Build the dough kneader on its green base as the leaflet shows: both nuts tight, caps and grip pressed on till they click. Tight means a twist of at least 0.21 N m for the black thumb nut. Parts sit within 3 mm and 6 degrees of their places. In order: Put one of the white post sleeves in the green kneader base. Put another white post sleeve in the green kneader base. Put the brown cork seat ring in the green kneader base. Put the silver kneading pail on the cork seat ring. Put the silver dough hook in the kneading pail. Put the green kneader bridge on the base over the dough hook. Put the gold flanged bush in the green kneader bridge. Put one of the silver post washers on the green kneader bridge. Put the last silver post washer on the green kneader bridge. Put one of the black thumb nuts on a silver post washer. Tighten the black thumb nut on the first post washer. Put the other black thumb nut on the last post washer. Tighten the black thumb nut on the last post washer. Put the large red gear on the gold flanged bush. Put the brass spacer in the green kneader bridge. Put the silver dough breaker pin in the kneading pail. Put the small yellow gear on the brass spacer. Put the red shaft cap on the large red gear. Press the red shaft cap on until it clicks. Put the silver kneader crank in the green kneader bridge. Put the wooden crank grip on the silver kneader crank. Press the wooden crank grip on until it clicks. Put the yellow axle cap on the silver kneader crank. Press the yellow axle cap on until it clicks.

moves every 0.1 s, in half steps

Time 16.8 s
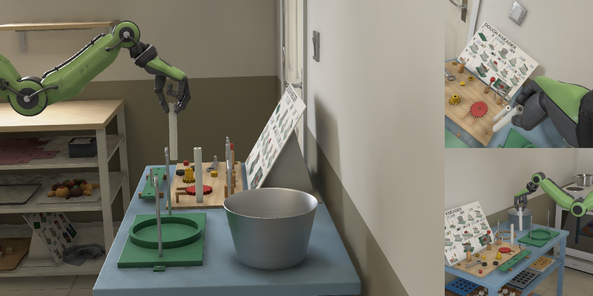C514 R467571669500600500600500509011t515532624i524559626m506557625r490542556e380561653

R497394475500510500500
R495404452500516500500
R494430425500524500500
R493462403500532500500
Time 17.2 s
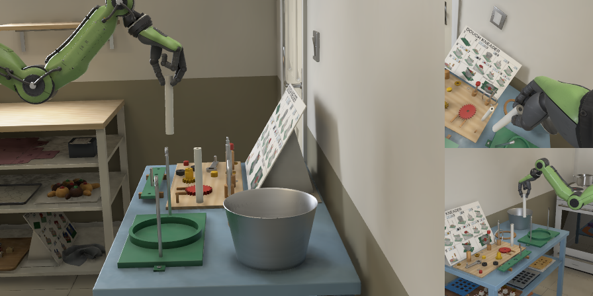C514 R466554657501600500600499495011t515532624i524559626m506557625r490543556e387553649

R492486398500536500500
R491496406499532502500
R492506431499524502500
R497518465500514500500
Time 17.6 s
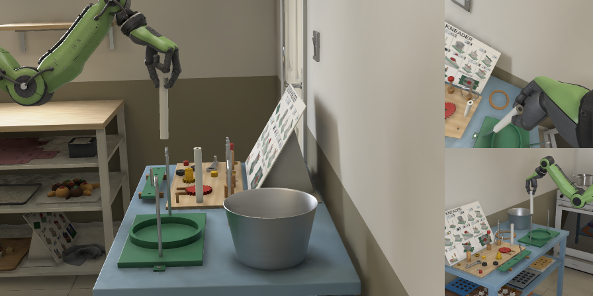C514 R465554640500600500597500475011t515532624i524559626m506557625r490543556e386553637

R499520487
hold
hold
hold
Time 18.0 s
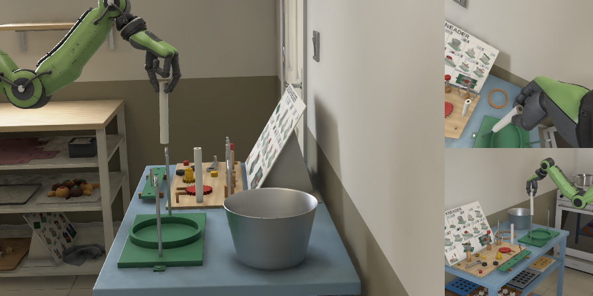C514 R465556639500600500596500474011t515532624i524559626m506557625r490543556e385554636

Rt502509497i499492497
R500500500
hold
hold
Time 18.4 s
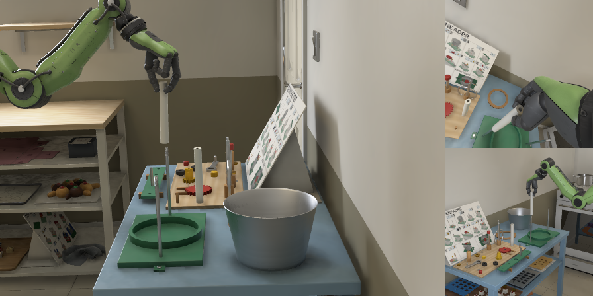C514 R465556639500600500596500474011t515531624i524558625m506557625r490543556e385554636

R504508500
R508514503
R505516503
R503512502
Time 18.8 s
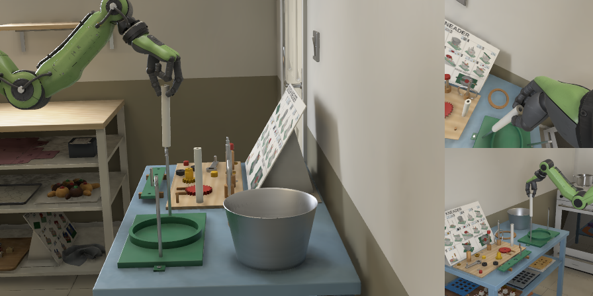C514 R466558639500600500597500474011t515531624i524558625m506557625r490543556e385555636

R500510500
R499508502
R500510500
hold
hold
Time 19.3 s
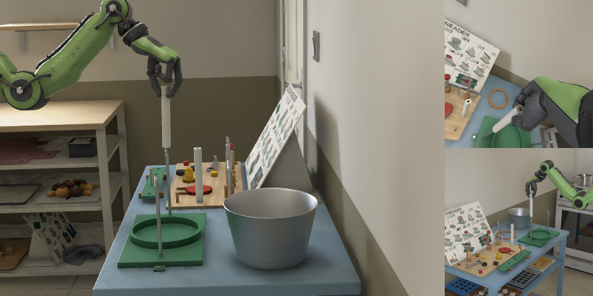C514 R466559640501600500597499474011t515531624i524558625m506556625r490543556e384555636

R500508500
hold
R500502500
R500498500
R500494500
R500490500
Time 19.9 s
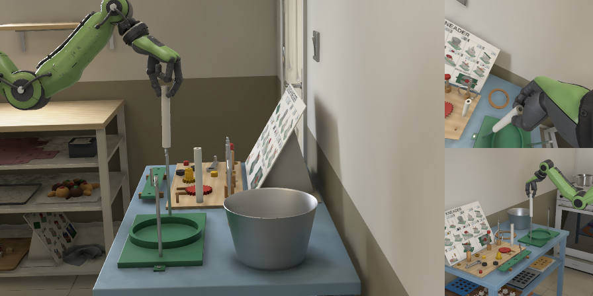C514 R466558640500600500597500474011t515531624i524558625m506556625r490543556e385555636

R500490500
hold
hold
hold
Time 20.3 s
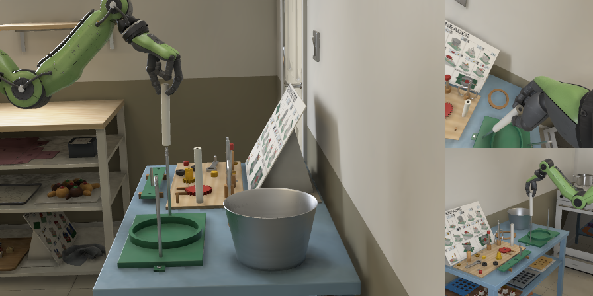C514 R466557640500600500597500474011t515531624i524558625m506556625r490543556e385554636

hold
R498504499
R499510497
R501514498
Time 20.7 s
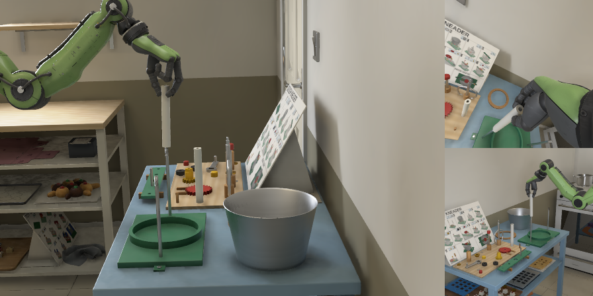C514 R466559639500600500597500474011t515531624i524558625m506556625r490543556e385555636

R500512500
R499508502
hold
hold
R500498500
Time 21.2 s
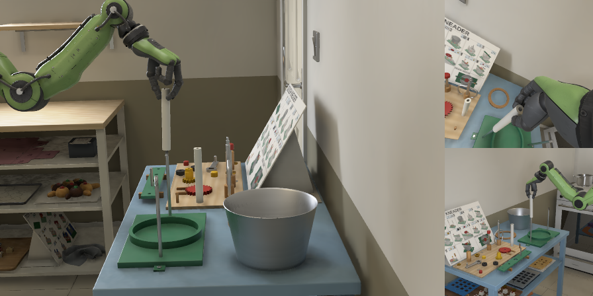C514 R466560639500600500597500474011t515531624i524558625m506556625r490543556e384556636

R500502500
R494516498
R489534498
R492558497
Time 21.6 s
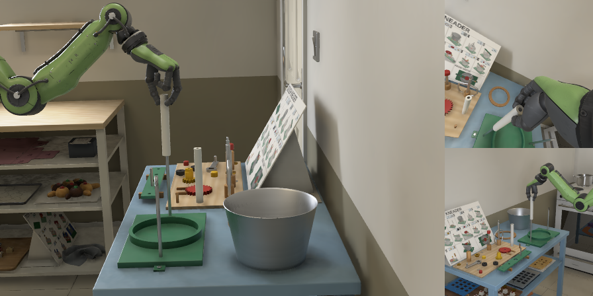C514 R465565639500600500596500474011t515531624i524558625m506556625r490543556e382558635

R497576498500500500500
R498598499
R500604500501498503500t503509498i498492497m500501500
R502606501m500499499
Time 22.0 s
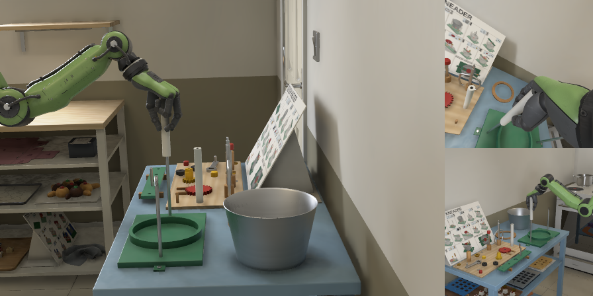C514 R464582639500600500597500474010t514531624i524559625m506555624r490543556e376565635

R500604500500496500500
R499592502
R498578503500496500500
R500556504
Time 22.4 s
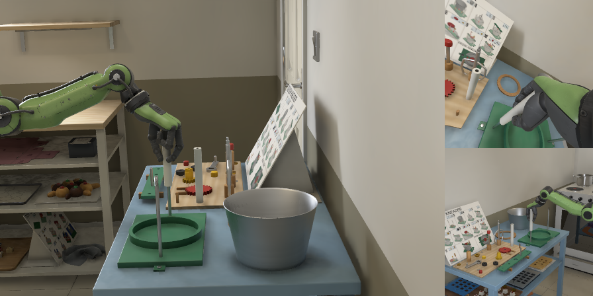C514 R464600638500600500597500477010t514532624i524559625m506554624r490543556e370570635

R500536504500498500500
R501518503
hold
hold
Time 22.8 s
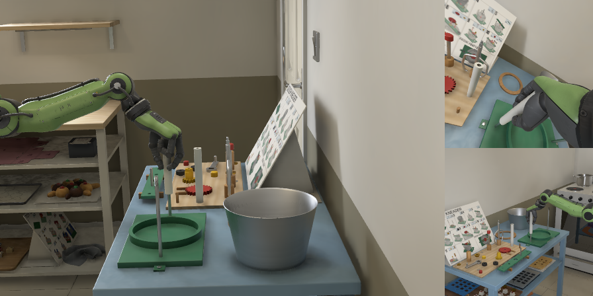C514 R465604638500600500597500477010t514532624i524559625m506555624r490543556e369571635

hold
R499510502
R498522503500498500500
R500528504
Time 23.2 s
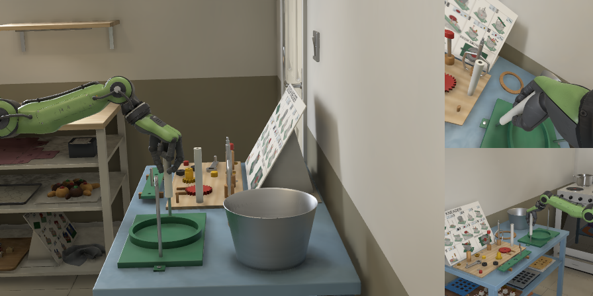C514 R464607638500600500597500478010t514532624i524559625m506555624r490543556e369571635

R500526504
R498518503
hold
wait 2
Rt502504499i499496499m500499500
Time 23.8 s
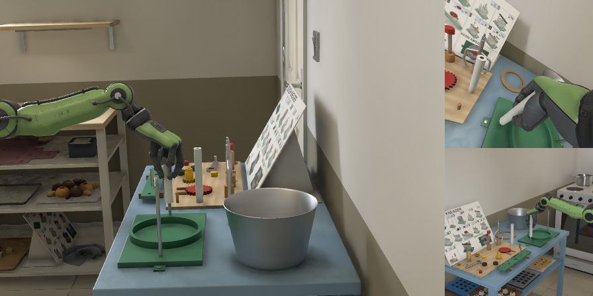C514 R464610638500600500598500478010t514532624i524559625m506555624r490543556e368572636

Rt499500500i500499500m500499500
Rt500498500i500501500m500502500
Rt500497500i500503500m500503500
Rt501496500i500504500m500504500
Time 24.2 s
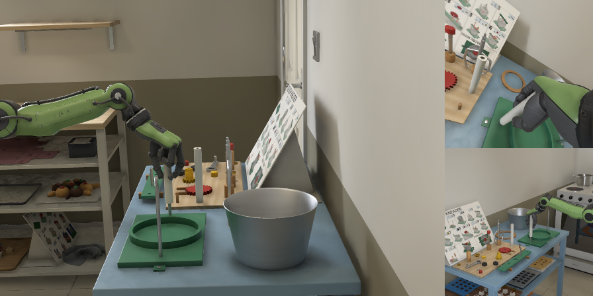C514 R464610639500600500598500478015t513529624i524561625m506557624r490543556e368572636

Rt501496500i500504500m500504500
Rt501499500
Ri500502500m500502500
Rm500505500r500499504
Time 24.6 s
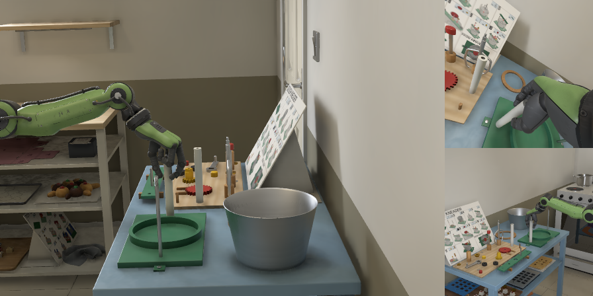C514 R464610639500600500598500478021t514527624i524565625m506561624r490543556e368572636

Ri500501500m500505501r500499505
Ri500501500r500499505
Rt501500501m500502501r500499505
Rr500499505
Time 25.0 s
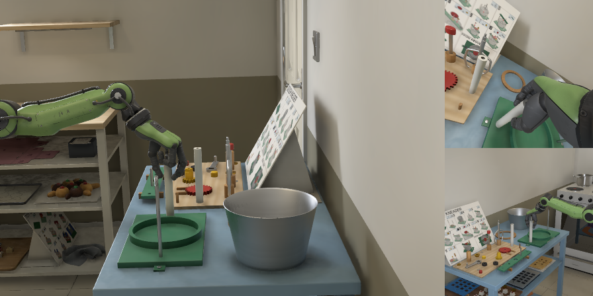C514 R464610639500600500598500478023t514527624i524566625m506566625r490541563e368572636

hold
hold
Rt500495500i500505500m500506500
hold
hold
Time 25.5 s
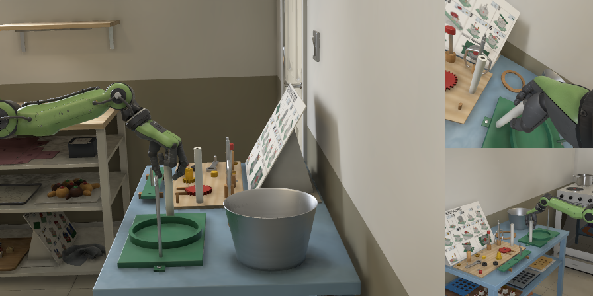C514 R464610639500600500598500478031t515524625i524569625m506570625r490540566e368572636

hold
hold
hold
R500488500
R502466501
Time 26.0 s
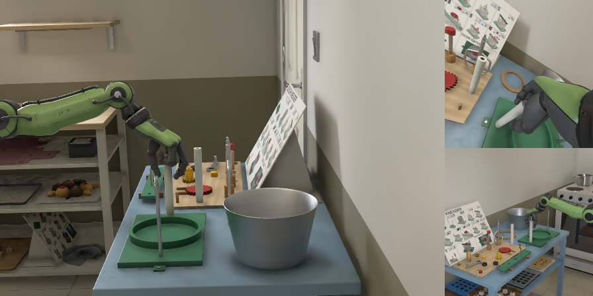C514 R464608639500600500598500478034t515522625i524571625m506572625r490540566e368572636

R502438501500502500500
R500416500500504500500
R510416511500500500500
R524432532500490500500
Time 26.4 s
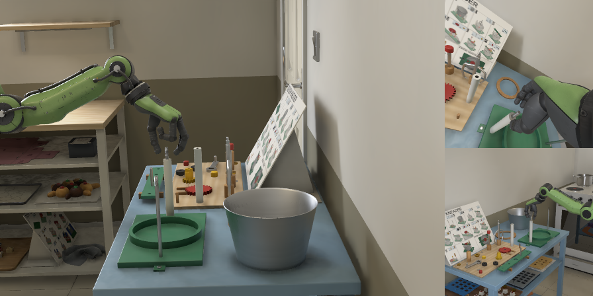C514 R466592640500600500597500478034t515522625i524571625m506572625r490541566e372569636

R539460558500482500500
R549484576500476500500
R552496586500472500500
R552498590500472500500
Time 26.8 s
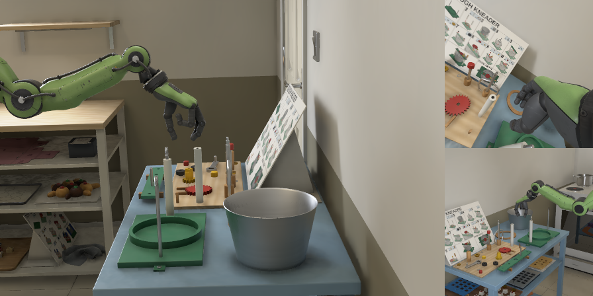C514 R476589656500600500600500495034t515522625i524571625m506572625r490541566e380561645

R544506583500474500500
R535516572500480500500
R521526549501486498500
R510530525
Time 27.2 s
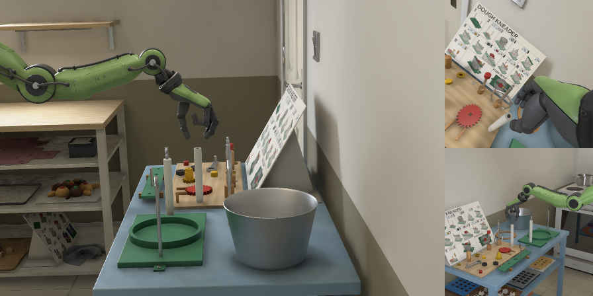C514 R482593669500600500600500509034t515522625i524571625m506572625r490541566e386553654

R503524507
R500512500
R500502500500500500500
hold
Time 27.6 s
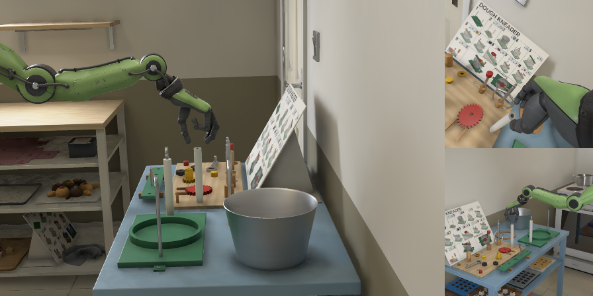C514 R482595669500600500600500509034t515522625i524571625m506572625r490541566e386553654

hold
R498500499
hold
hold
hold
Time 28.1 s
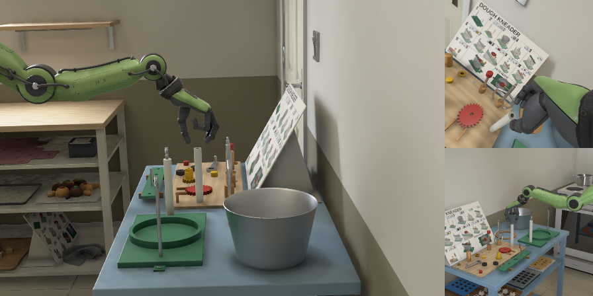C514 R482595669500600500600500509034t515522625i524571625m506572625r490541566e386553654

R500514500
R498526499
R498532499
R500530500
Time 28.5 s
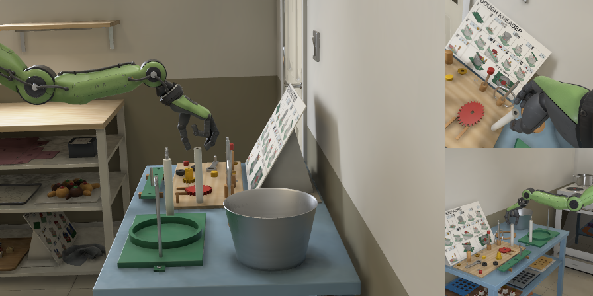C514 R482600669500600500600500509034t515522625i524571625m506572625r490541566e386554654

R500530500
R499528502
R499516502
hold
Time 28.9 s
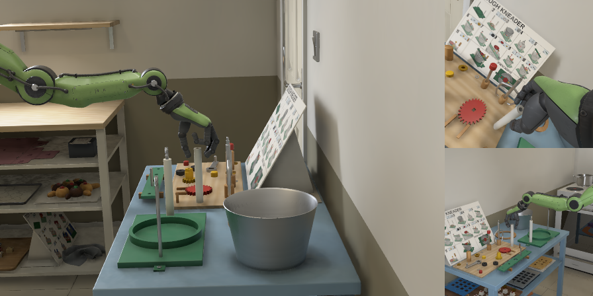C514 R482604669500600500600500509034t515522625i524571625m506572625r490541566e386554654

R500500500
hold
Rt500507500i500496500m500496500
Rt500508500i500495500m500495500
Ri500495500m500495500
Rt500506500i500495500m500495500
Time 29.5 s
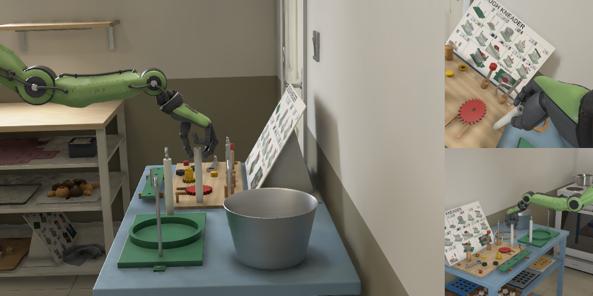C514 R482604669500600500600500509022t515530625i524566625m506567625r490541566e386554654

Rt500505500i500495500m500495500
Rt500505500i500495500m500495500
Rt500506500i500494500m500495500
Rt500501500i500499500m500495500
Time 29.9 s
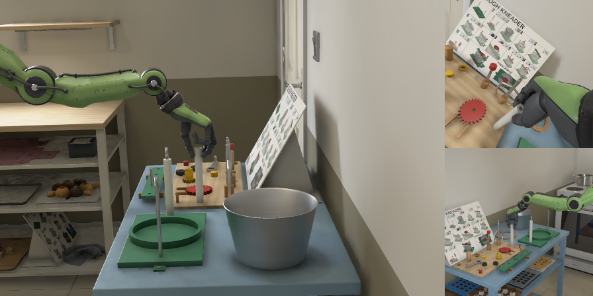C514 R482604669500600500600500509013t514533626i524562626m506561626r490541566e386554654

Rt501503499i499498499m500499500
Rt501508498i499496499m500498499
Rt501513496i499494498m500497498r500500497
Rt501514496i499493498m500496498
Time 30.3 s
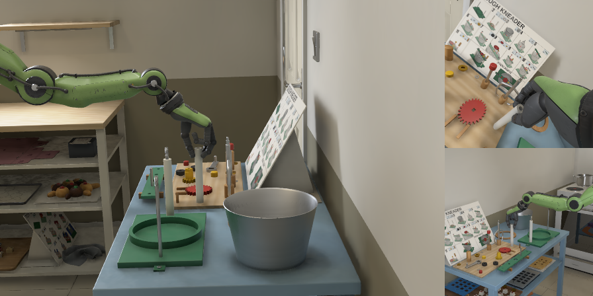C514 R482604669500600500600500509012t514534625i524562626m506561626r490541564e386554654

Ri499492498m500495498r500500497
Rr500500497
hold
Rr500500497
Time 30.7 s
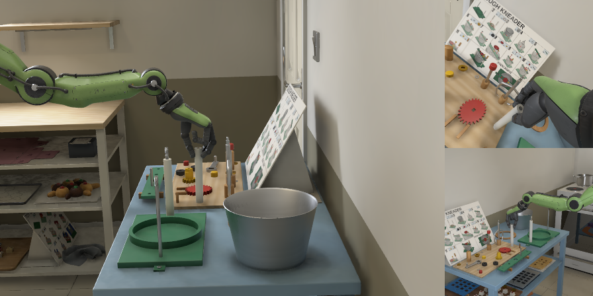C514 R482604669500600500600500509011t514534625i525561626m507561625r490541560e386554654

hold
R500496500r500501497
R500476500
R500448500
R500420500t502513496r500501498
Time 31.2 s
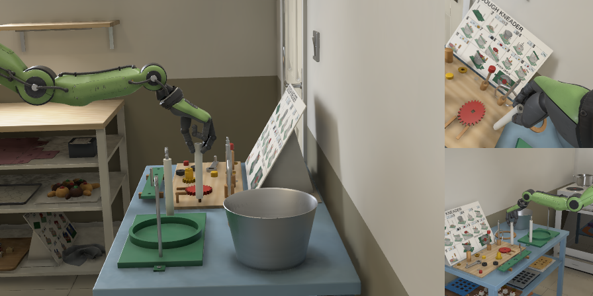C514 R482599669500600500600500509011t514534625i525561626m507561625r490542557e386554654

R498402499
R500392500
R501392498500502500500
R500394493
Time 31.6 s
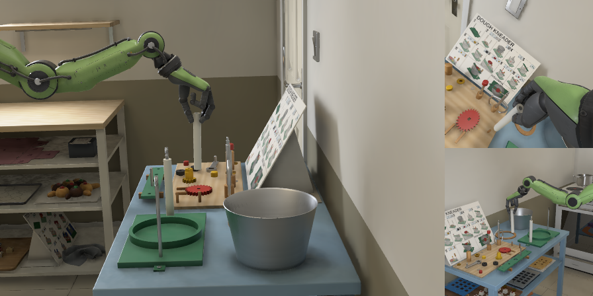C514 R482578669500600500600500508011t514535625i525561626m507561625r490542556e388550654

R500396486500504500500
R501402465500510500500
R502416442500516500500
R502440418499522502500
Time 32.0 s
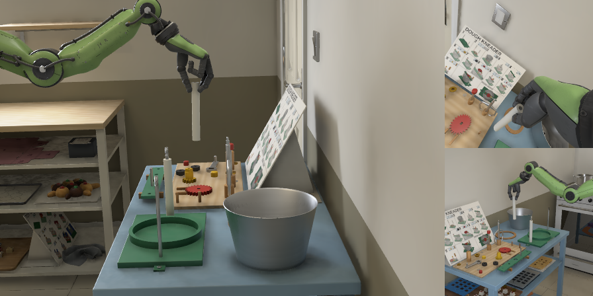C514 R482558662501600500600499501011t514535625i525561626m507561625r490542556e393543651

R502462404501526503500
R500480396500528500500t503512496r499501500
R497492394500530500500
R492500390500530500500
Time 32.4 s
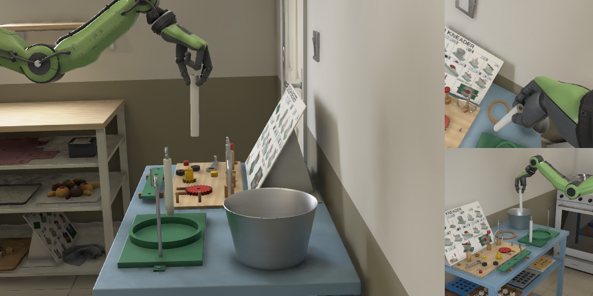C514 R482553641500600500598500482011t515534625i525561626m507560625r490543556e394540640

R486500392500530500500
R482500391500530500500
R479500392500532500500
R475500394500532500500
